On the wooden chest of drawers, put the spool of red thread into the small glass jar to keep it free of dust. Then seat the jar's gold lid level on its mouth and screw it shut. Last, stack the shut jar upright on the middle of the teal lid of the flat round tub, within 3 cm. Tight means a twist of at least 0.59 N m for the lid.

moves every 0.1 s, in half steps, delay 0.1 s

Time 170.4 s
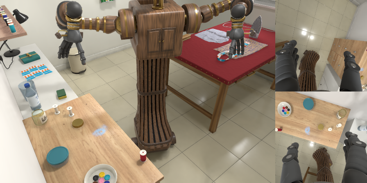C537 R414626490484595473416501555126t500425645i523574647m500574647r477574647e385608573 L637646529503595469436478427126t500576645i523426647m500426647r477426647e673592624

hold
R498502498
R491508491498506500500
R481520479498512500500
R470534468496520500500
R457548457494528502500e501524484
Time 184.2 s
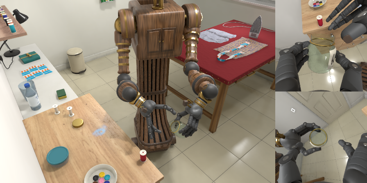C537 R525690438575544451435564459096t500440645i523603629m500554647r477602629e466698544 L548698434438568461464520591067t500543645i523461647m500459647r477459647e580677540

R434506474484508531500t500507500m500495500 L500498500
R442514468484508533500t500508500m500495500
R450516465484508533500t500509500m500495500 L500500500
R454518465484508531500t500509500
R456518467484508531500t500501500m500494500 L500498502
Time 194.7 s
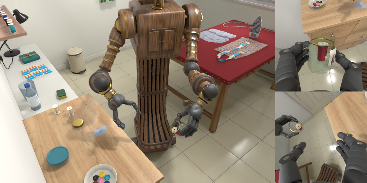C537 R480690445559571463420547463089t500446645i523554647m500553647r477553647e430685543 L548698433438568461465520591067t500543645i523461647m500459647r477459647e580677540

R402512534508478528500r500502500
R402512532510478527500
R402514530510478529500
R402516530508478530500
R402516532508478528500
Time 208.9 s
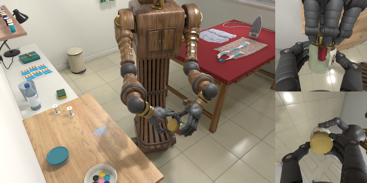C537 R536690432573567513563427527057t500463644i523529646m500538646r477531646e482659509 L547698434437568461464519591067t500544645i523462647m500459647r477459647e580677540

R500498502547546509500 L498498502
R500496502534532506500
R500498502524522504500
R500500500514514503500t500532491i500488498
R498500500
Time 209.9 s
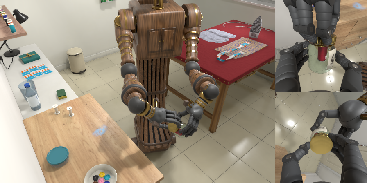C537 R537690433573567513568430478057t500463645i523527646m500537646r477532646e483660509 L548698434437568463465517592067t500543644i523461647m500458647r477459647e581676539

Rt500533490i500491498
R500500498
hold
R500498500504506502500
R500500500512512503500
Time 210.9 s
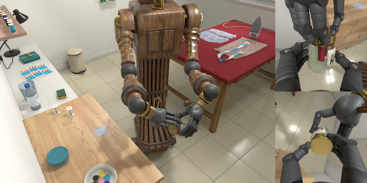C537 R537690432573567513566435463056t500463645i523523645m500536646r477534646e482660510 L548698433437568463465517592067t500542644i523461648m500458647r477459647e581676539

Rt500525494i500498500m500481496r500486497
R498498496t500509499i500499500m500494499r500495499 L498496504
R502500494502502502500t500499500i500501500m500501500r500501500 L502498502
Rt500498500i500502500m500502500r500502500
Rt500497500i500504500m500503500r500503500
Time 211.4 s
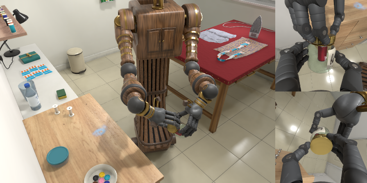C537 R537690432573567513566436462059t500461645i523523645m500537646r477535646e482659509 L547698434438568462464518592067t500543644i523461648m500458647r477459647e580676540

Rt500497500i500505500m500504500r500504500 L500498504
Rt500494500i500518500m500507500r500507500 L498498504
R498500500t500493500i500520500m500504500 Lt500466492i500519496r500519496
R498500500t500495500i500514501
Rt500499500i500505500
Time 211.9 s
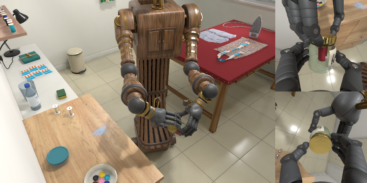C537 R537690432573567513566436461070t500455645i523539646m500543646r477541646e482659509 L547698434438568461464519591067t500544645i523462647m500460646r477460646e580677540

Rt500502500i500499500
R500500500 Lt500467493
R500498500
R498498498 L500498502
R496500494 L498498500
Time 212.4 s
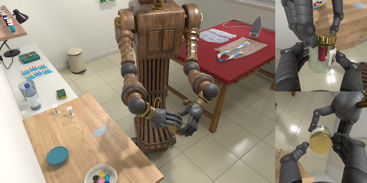C537 R537690432573567513566436461071t500455645i523543646m500543646r477543646e483658509 L547698434438568461464520591067t500544645i523463647m500460646r477460646e580677540

hold
hold
hold
hold
R500500502 L502498502
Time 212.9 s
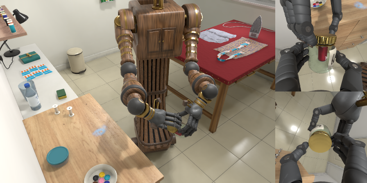C537 R536690431573567513566436461071t500455645i523543646m500543646r477543646e482657508 L547698434438568461465520591067t500544645i523463647m500460646r477460646e580677540

R502500502t500504500i500495500m500495500r500496500 L504498500
R500502502t500512500i500487500m500488500r500488500 L502500500
R498502504t500512500m500488500r500488500
Rt500512500i500488501m500493501r500488500
Rt500500499m500499500
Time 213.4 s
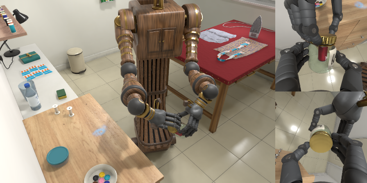C537 R536691431573567513566436461060t500461645i523534646m500539646r477534646e482658509 L547698433438568461465519592067t500544645i523463647m500460646r477460646e580677540

Rt500512498i500496499m500492499r500497499
Rt500525493i500490497m500485497r500493498 L502496500
Rt500535489i500485496m500481496r500488497 L504498498
hold
R500498502502502500500t500533489i500482496m500478496r500486497 L500498502
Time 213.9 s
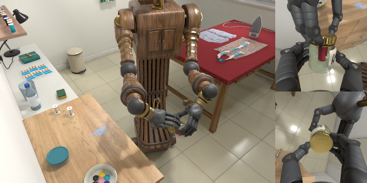C537 R536691431573567513566436461058t500463644i523532646m500539647r477529646e482658509 L547698434438568461465519591067t500544645i523463647m500460646r477460646e580677540

R498498504510510503500
R498498504518516505500
R498498502520518505500
R498500500520518505500
R498500498514514503500
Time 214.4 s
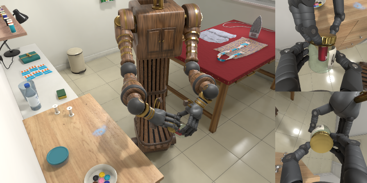C537 R536691431573567513563443447057t500463644i523530646m500538647r477530646e482658509 L547698434437568463465518592067t500544645i523462647m500460646r477460646e581676539

Ri500486497r500483496 L498496502
R498498502
R496500500 L498498502
hold
R498500496504504504500 L500498500
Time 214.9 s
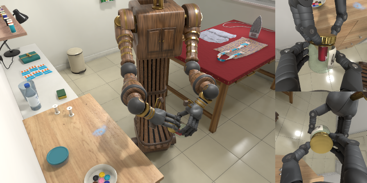C537 R536691432573567513561445444057t500463644i523529646m500538647r477531646e482659509 L547698434437568463465517592067t500544645i523462647m500459646r477460646e581676539

R500498494512510505500
R501496492518516505500
R501498492
R502500494506508504500 Li500521495
hold
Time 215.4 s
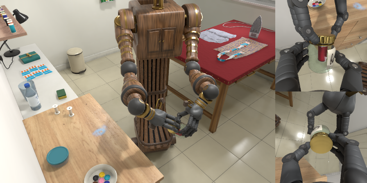C537 R537691431572568514559450437057t500463644i523528646m500537647r477531647e483656508 L547698434437568464465517592067t500542644i523461647m500458647r477459646e581675539

hold
Rt500526494i500492498m500485498r500487497
R498496496t500509499i500497500m500495500r500495500
R496496496t500499500i500501500m500501500r500501500
R496494498t500498500i500503500m500502500r500502500
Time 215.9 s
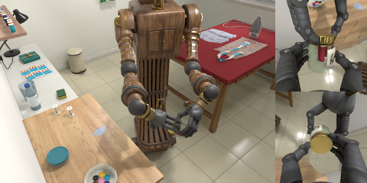C537 R537691430572568514559450436058t500462645i523528646m500537647r477531647e483656508 L547698433437569464465516592067t500542644i523461647m500458647r477459646e581675539

R498494498t500498500i500502500m500504500r500504500 L500498504
R498494496500502500500t500498500i500503500m500505500r500505500 L502500502
R484482493494496498500t500489500i500517500m500512500r500515500 L504502500
R470472494482488495500t500479499i500524500m500519500r500522500
R474478502457474491500t500482500m500514500
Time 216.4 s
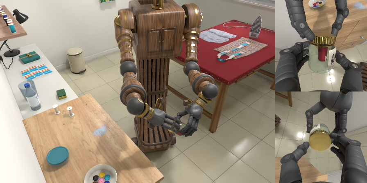C537 R534689430572568513559450437070t500456645i523535647m500543647r477537647e482655507 L548698434438568462464519591067t500544645i523462647m500459646r477460646e580677540

R487494511437462488500t500491500m500507500
R495500512429458489500
R497504512425456491500t500501500
R499504512423456493500t500501500
R497502512424458495500 L500496502
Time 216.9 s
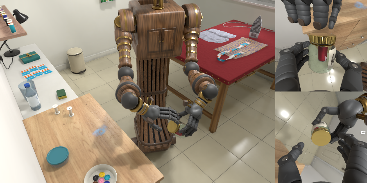C537 R531686431576565500565424497097t500442645i523556646m500556647r477555647e477669514 L548698434438568461464519591067t500544645i523462647m500459646r477460646e580677540

R497502510424458497500 L498496502
R495504510422460501500 L496498500
R495506510422460503500
R497506510422460505500
R499502510420462507500
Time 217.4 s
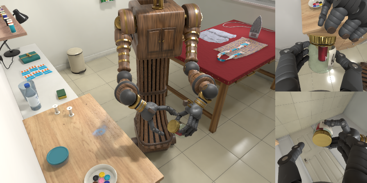C537 R530688433580558483547457577097t500442645i523556646m500556647r477556647e473683525 L547698434438568461465519591067t500544645i523462647m500459646r477460646e580677540

R499502510420464509500
R499504512421466511500
R501504512421466515500 L502498502
R499504510419468517500
R499504508419470517500
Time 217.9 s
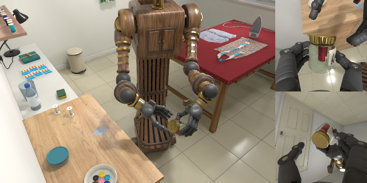C537 R530689436581549469517531594097t500442645i523556646m500556647r477556647e470692534 L547698434438568461465520591067t500544645i523462647m500459646r477460646e580677540

R499504510419470521500
R499504510419472523500
R499504510419474523500
R499504510419476525500
R497504512420478529500 L498498502
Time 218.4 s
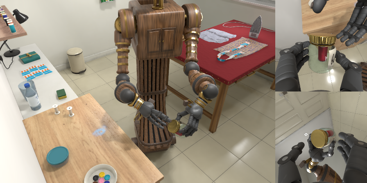C537 R529690438582538457482588544097t500442645i523556646m500556647r477556647e469698544 L548698434438568461465519591067t500544645i523462647m500459646r477460646e580677540

R497502514420480529500 L498496502
R499502512420482531500 L500496502
R504506506422484533500 L504498500
R520516497430488531500
R537522490442490526500
